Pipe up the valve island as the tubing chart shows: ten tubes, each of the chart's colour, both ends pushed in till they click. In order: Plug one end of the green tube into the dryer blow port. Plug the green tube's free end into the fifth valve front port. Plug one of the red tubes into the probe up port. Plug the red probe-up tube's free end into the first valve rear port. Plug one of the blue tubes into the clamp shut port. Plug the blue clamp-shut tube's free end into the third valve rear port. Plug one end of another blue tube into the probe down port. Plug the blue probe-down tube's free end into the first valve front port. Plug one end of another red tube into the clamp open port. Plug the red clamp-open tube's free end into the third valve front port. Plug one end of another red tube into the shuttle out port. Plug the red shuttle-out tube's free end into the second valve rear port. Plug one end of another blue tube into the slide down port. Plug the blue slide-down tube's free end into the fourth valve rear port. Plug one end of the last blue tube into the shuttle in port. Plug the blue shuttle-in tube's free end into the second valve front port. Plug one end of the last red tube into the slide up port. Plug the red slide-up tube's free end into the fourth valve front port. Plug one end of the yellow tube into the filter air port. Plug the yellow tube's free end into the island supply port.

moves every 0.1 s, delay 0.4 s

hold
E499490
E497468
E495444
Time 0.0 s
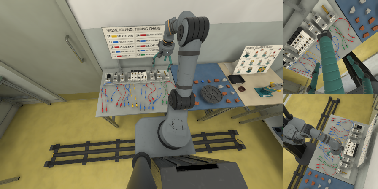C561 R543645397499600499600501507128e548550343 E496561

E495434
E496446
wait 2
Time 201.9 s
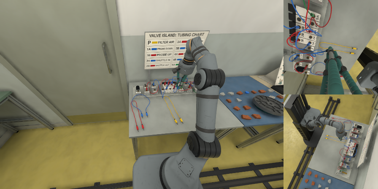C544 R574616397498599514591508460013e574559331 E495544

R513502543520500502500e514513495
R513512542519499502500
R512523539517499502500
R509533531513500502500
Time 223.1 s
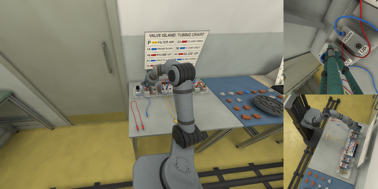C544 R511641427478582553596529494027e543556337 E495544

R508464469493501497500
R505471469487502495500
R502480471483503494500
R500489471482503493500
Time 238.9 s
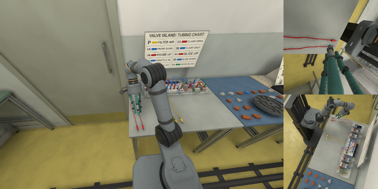C544 R491638342515583446594472482027e510557336 E495544

R501500500
hold
hold
hold
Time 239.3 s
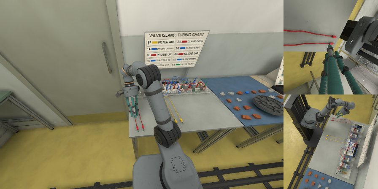C544 R489639341515581444594471483027e508558337 E495544

R503506491495500499500
R505512483489499497500
R506515480485499496500
R506516480483500495500
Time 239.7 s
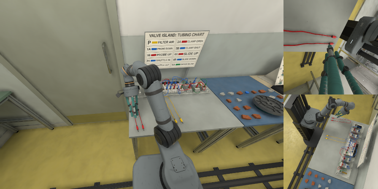C544 R489639341515581443594471483027e509558337 E495544

R506519482484500496500
R505521485487500497500
R503519490493500498500
R501514495
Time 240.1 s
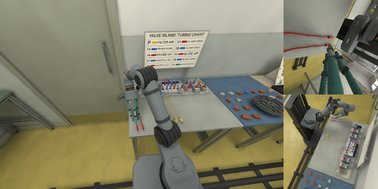C544 R492646332520565427592462492027e505565344 E495544

R500507498
hold
R500500500500500500500
hold
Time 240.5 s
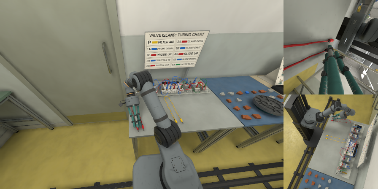C544 R493653328522557421591459495027e501573350 E495544

hold
R500501500500500500473
R500502500
hold
hold
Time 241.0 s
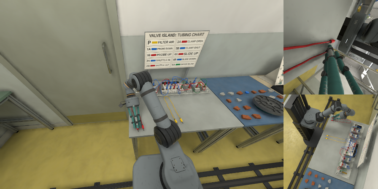C544 R493653328522557421591459495027e501573350 E495544

hold
hold
hold
hold
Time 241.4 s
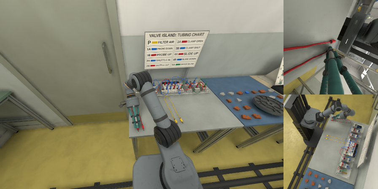C544 R493654328522557421591459496015e501573350 E495544

hold
hold
hold
hold
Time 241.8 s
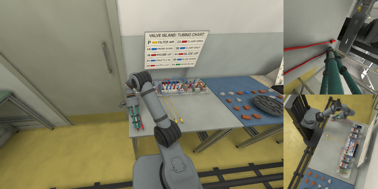C544 R493654328522557421591459495014e501573350 E495544

R500484500502500501500
R500467501504500501500
R502455502508501502500
R504451506511501503500
R509454516513501503500
R513459526515502503500
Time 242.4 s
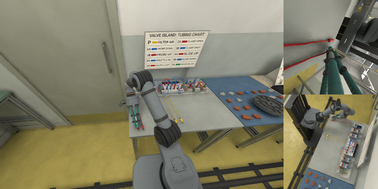C544 R493647328521560423592460494014e503568346 E495544

R515471534516502503500
R517481538517502503500
R517488538517502503500
R517491537518502504500
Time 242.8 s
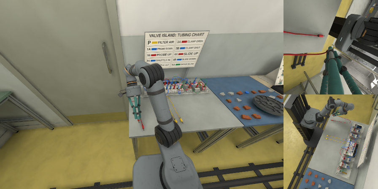C544 R497625337514578440594470482014e514555334 E495544

R517492536518501504500
R516491535519502503500
R515492534519502503500
R516493533519502503500
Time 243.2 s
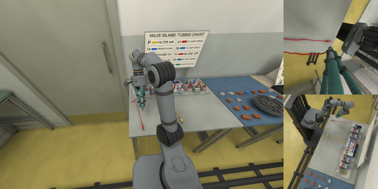C544 R503621351508590458594479474014e522551329 E495544

R516493532519502504500
R516493533519502504500
R516493533519502503500
R515493533519502503500
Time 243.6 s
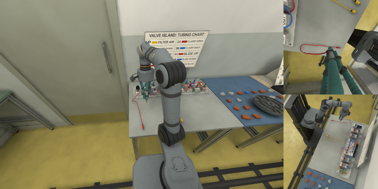C544 R511617368502599488594494467014e529547323 E495544

R516494534519502502500
R517495536519502502500
R517497538519501503500
R518500540519501503500
